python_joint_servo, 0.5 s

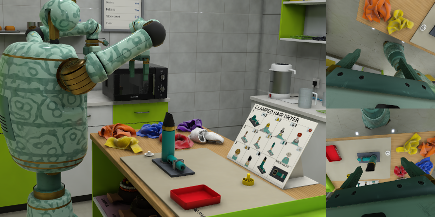R joints 123 12 -97 89 -97 110 -140, 412 -4 409, 0 0 -100, 0 100 0, 110. L joints 160 69 -138 115 155 -119 78, 357 373 399, 0 0 -100, 0 -100 0, 110. Torso joints 423. Base. Camera -486 -1582 647, 54 82 -21, 84 -54 3
right.servo_j([2.146, 0.206, -1.692, 1.559, -1.686, 1.912, -2.437])
right.gripper.move(0.110)
left.servo_j([2.792, 1.203, -2.411, 2.004, 2.699, -2.071, 1.361])
left.gripper.move(0.110)
torso.move(0.423)
base.move(0.000, 0.000, 0.000)

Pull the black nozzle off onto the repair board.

right.servo_j([2.147, 0.244, -1.732, 1.476, -1.705, 1.944, -2.243])
right.gripper.move(0.099)
left.servo_j([2.400, 1.263, -2.099, 2.196, 2.327, -1.675, 1.213])
left.gripper.move(0.102)
